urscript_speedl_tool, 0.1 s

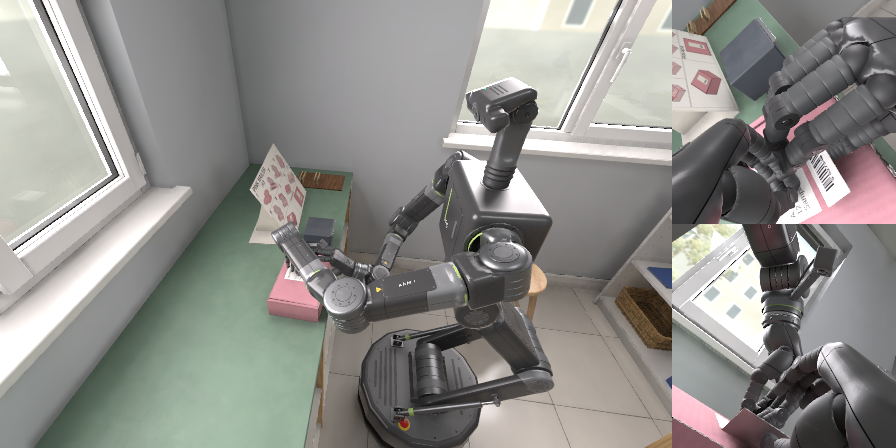R -53 756 748, -92 35 19, -35 -93 4, 38, tips 15 17 123, 21 69 125, 4 70 125, -13 70 121, -27 71 110. L -99 786 751, -3 99 -16, -13 -17 -98, 0, tips 14 -40 124, 22 -48 124, 5 -48 124, -13 -51 122, -28 -53 109. Base. Camera 1611, 2 61 79, 100 -3 0

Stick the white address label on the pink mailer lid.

speedl(in_tool([0.000, 0.000, 0.000, 0.00, 0.00, 0.00]), a=5) # right
rq_move(150) # right
set_thumb([-0.001, 0.012, 0.005]) # right
set_index([0.000, 0.000, 0.000]) # right
set_middle([0.000, 0.000, 0.000]) # right
set_ring([0.000, 0.000, 0.000]) # right
set_little([0.000, 0.000, 0.000]) # right
speedl(in_tool([0.000, 0.000, 0.000, 0.00, 0.00, 0.00]), a=5) # left
rq_move(254) # left
set_thumb([0.000, 0.000, 0.000]) # left
set_index([0.000, 0.000, 0.000]) # left
set_middle([0.000, 0.000, 0.000]) # left
set_ring([0.000, 0.000, 0.000]) # left
set_little([0.000, 0.000, 0.000]) # left
set_base([0.000, 0.000, 0.00])
